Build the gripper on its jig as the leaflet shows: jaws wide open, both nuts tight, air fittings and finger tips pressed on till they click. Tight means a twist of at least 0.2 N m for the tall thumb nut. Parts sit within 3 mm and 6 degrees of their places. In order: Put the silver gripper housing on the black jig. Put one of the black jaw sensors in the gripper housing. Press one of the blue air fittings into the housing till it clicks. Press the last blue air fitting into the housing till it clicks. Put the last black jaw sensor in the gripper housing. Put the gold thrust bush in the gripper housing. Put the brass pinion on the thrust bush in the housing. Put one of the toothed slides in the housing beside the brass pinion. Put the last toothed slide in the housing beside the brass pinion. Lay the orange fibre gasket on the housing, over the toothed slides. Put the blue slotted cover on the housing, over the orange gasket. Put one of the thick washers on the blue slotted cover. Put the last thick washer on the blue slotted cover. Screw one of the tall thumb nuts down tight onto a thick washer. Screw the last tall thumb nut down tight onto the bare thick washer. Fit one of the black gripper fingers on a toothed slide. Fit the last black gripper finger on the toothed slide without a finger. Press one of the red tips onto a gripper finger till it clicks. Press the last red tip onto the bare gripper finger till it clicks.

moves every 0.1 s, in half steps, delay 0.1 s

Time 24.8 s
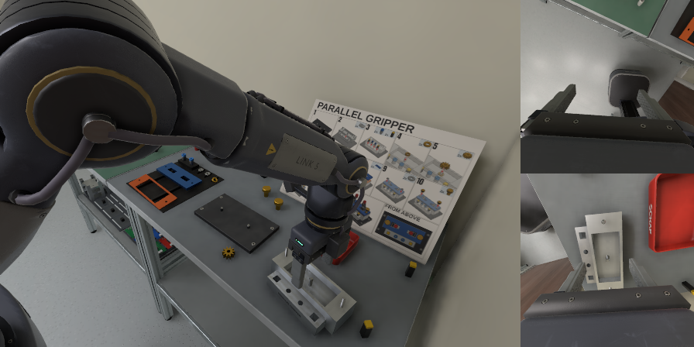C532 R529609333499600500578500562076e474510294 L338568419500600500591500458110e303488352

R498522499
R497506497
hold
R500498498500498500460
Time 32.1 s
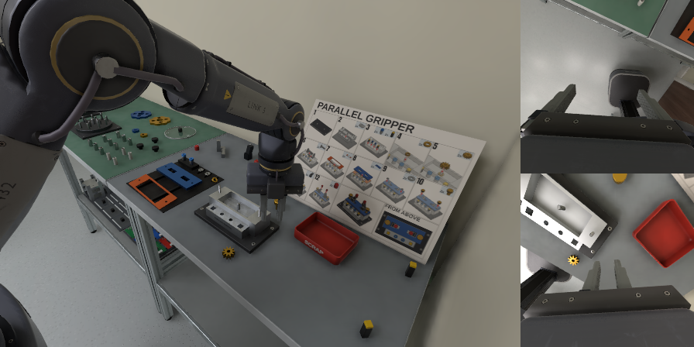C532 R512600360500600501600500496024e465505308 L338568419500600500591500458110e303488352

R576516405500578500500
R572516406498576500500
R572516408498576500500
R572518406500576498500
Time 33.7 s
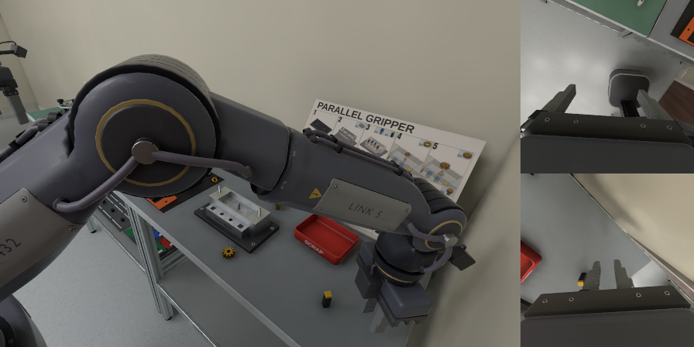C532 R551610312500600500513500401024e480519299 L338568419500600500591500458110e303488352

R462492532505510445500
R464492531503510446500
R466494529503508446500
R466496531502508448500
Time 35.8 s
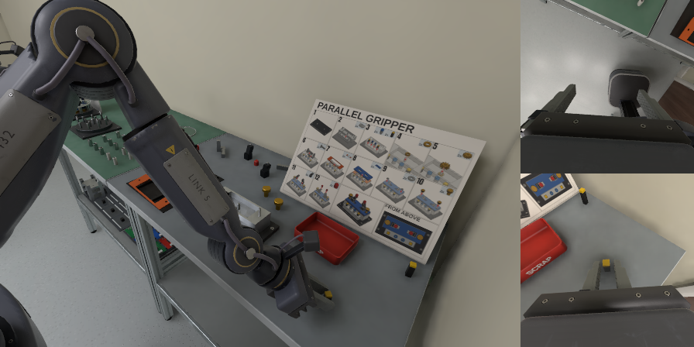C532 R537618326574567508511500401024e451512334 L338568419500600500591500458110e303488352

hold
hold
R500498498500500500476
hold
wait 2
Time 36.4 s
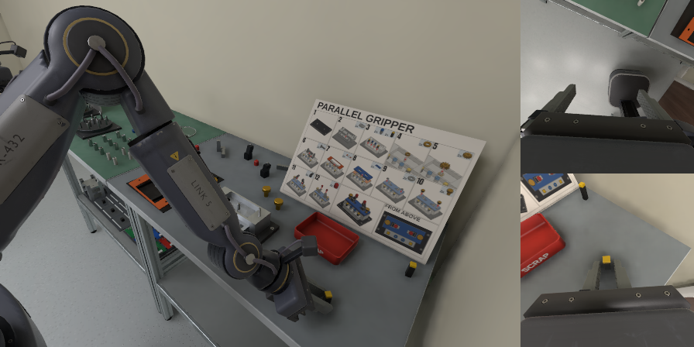C532 R536619326574567508511500401024e452515336 L338568419500600500591500458110e303488352

hold
hold
hold
hold
R496480499499504513500
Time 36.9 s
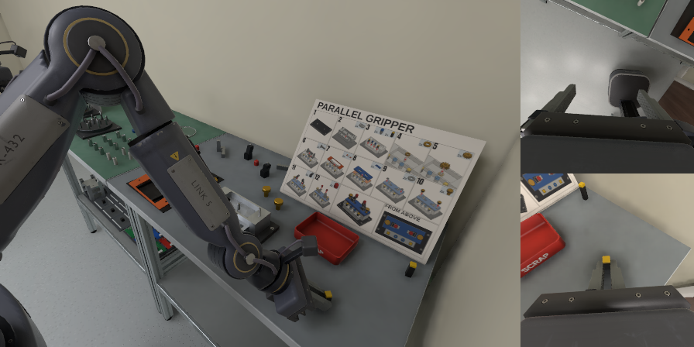C532 R536619326574567508511500401011e452515336 L338568419500600500591500458110e303488352

R491466498498508527500
R485472499499510546500
R478490501496514559500
R475496506497514565500
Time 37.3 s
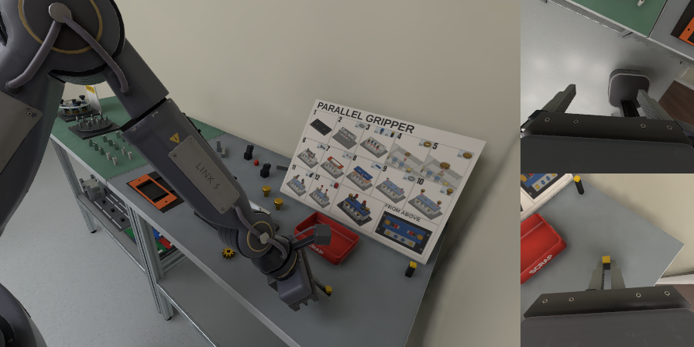C532 R535615326560580504507501400011e454505322 L338568419500600500591500458110e303488352

R469502510500516568500
R467506510502516567500
R466508514504514567500
R465508515508514566500
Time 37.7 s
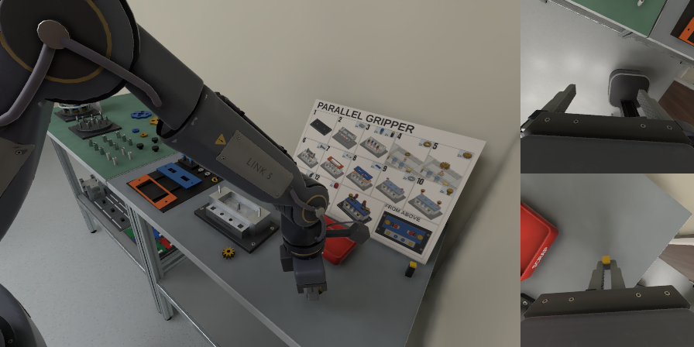C532 R529616328517598499495500400011e465505306 L338568419500600500591500458110e303488352

R465508515508516568500
R466508514510516567500
R469506516512516565500
R469504516514516567500
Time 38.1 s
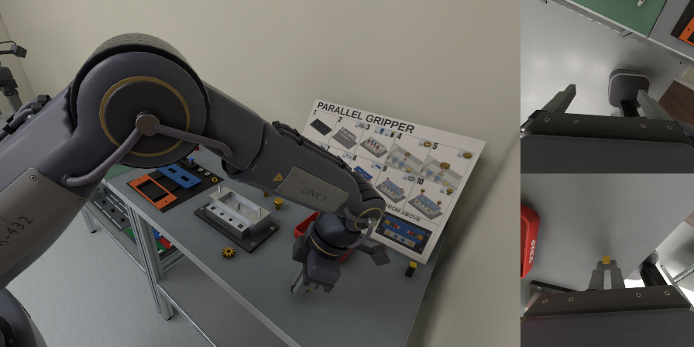C532 R522617331470595505484500401011e478519305 L338568419500600500591500458110e303488352

R471502515515514562500
R481502507510510541500
hold
hold
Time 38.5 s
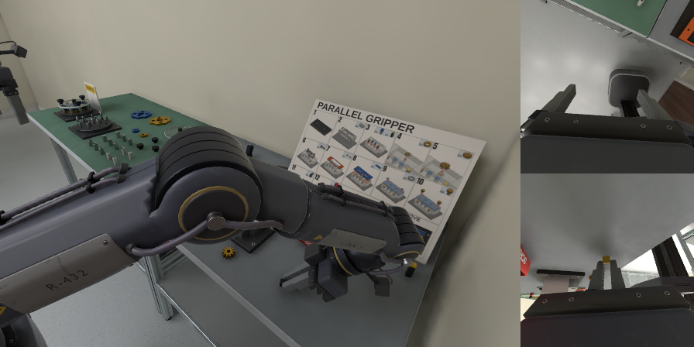C532 R518617334436575517475500403011e488537303 L339568419500600500591500458110e303488352

R496500501500500500500
hold
hold
R498504499500500502500
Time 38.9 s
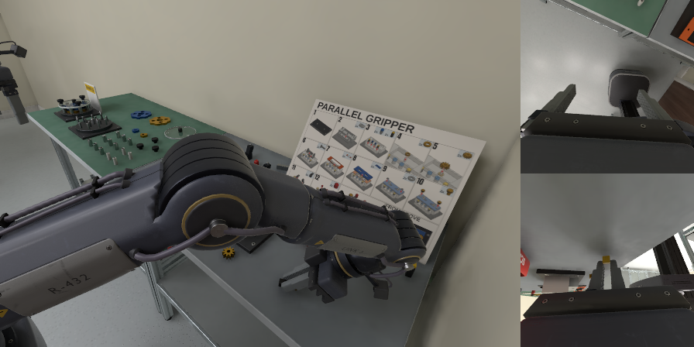C532 R517617334435574517474500403011e489538303 L338568419500600500591500458110e303488352

R496508501
R496510501500500502500
R498508500
R498506499
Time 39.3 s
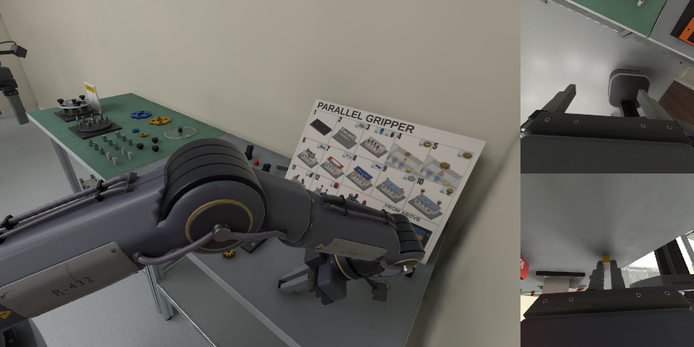C532 R517619335434573517474500403011e489540304 L338568419500600500591500458110e303488352

R498504499
R498504499
R498504499
hold
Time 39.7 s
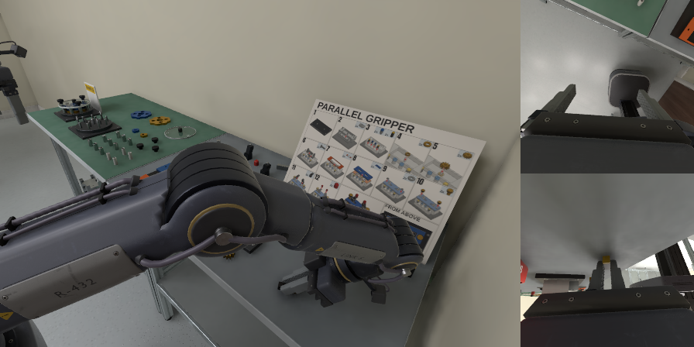C532 R517621335434573518474500403011e490541304 L338568419500600500591500458110e303488352

hold
R498500499500500500510
hold
hold
hold
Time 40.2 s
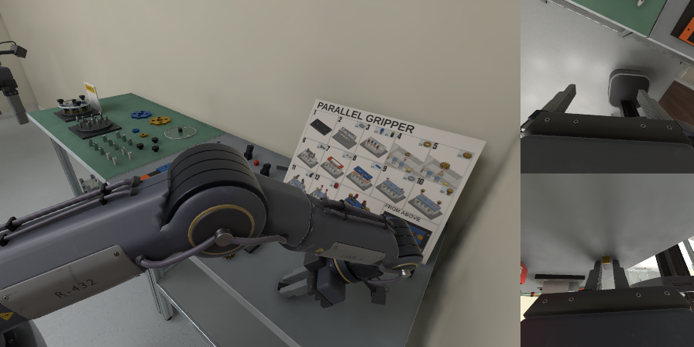C532 R517621335434573518474500403021e490541304 L338568419500600500591500458110e303488352

R500492500499500496500
R502472500496500484500
R501462498492500469500
R503472497487500448500
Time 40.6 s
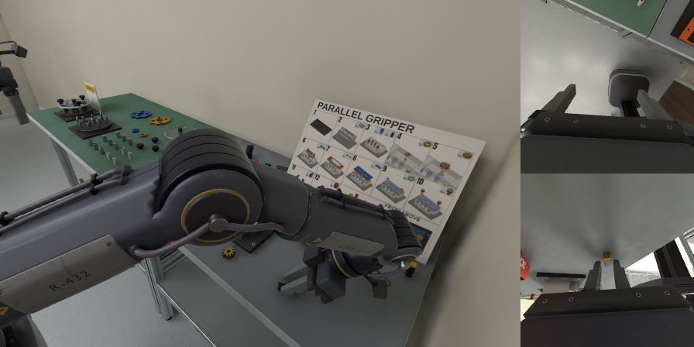C532 R518618335440578516474500403021e488537304 L339568419500600500591500458110e303488352

R503488497481500432503
R503494497480500427500
R505496497480500427500
R505496497480500427500
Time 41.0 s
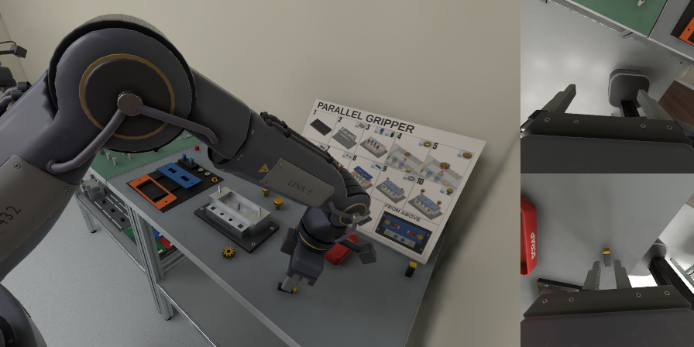C532 R518616334482598505474500403024e474513306 L338568419500600500591500458110e303488352

R505496497480500427500
R503494497480500427500
R504492499481500431500
R502490501483498432500
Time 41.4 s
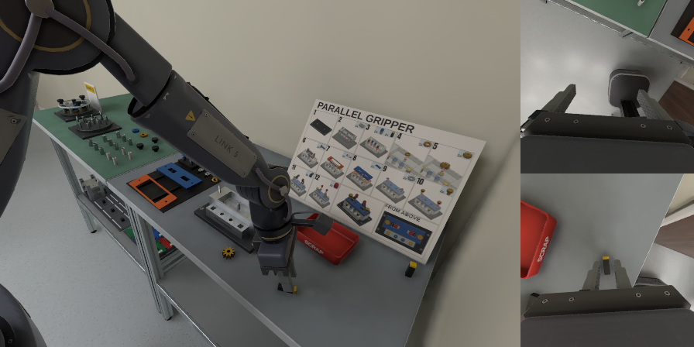C532 R520615333533594491474500403024e455501315 L338568419500600500591500458110e303488352

R502486500485500438500
R502484500490500457500
R504490499495500481500
hold
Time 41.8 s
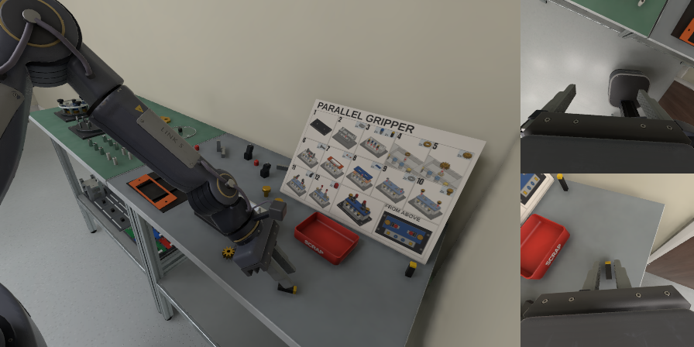C532 R520613334564575484475501403024e430511344 L338568419500600500591500458110e303488352

hold
hold
hold
R500520500
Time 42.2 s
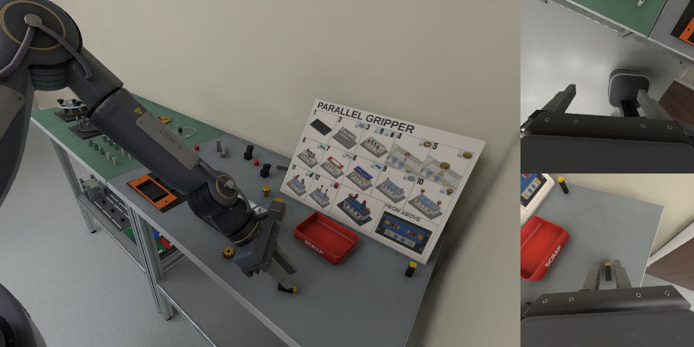C532 R520613334565574483474501403024e428512345 L338568419500600500591500458110e303488352

R500538500
R500538498
R500524498
R500512498
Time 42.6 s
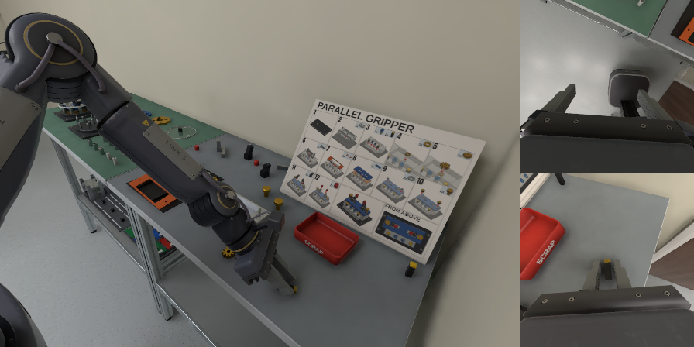C532 R520619334565574483474500403024e429518349 L338568419500600500591500458110e303488352

R500504498
hold
R500498498500500500476
hold
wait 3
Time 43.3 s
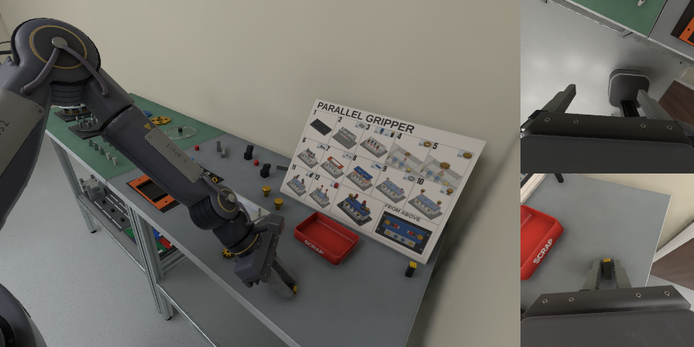C532 R520620334565574483474500403023e430519350 L338568419500600500591500458110e303488352

hold
hold
hold
R496484499503506514500
R491472498507512529500
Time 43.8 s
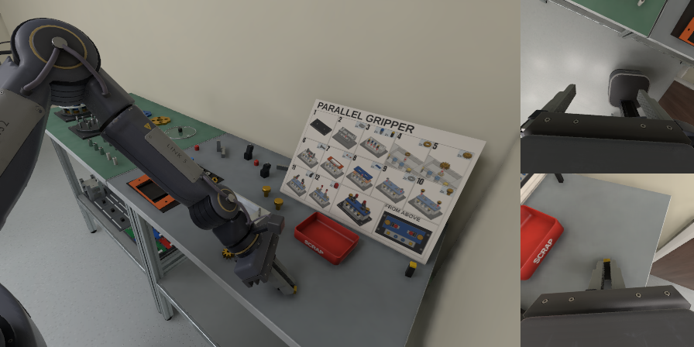C532 R520620334564575483474500403011e430519350 L338568419500600500591500458110e303488352

R491476496515520546500
R487490497522526556500
R484496500527528559500
R480496501529530561500
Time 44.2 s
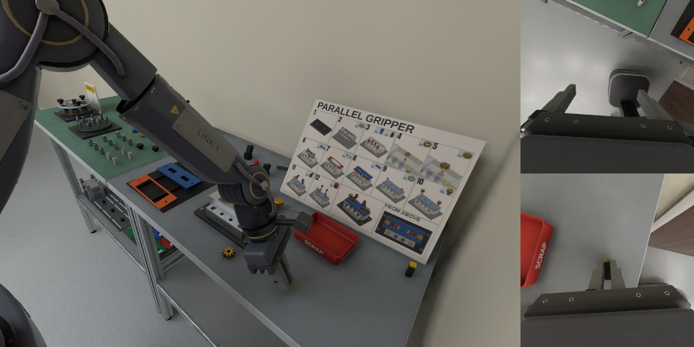C532 R518617334533593485459500409011e448504326 L338568419500600500591500458110e303488352

R478500503533530560500
R479502505537528557500
R481504507540528554500
R481502507544530553500
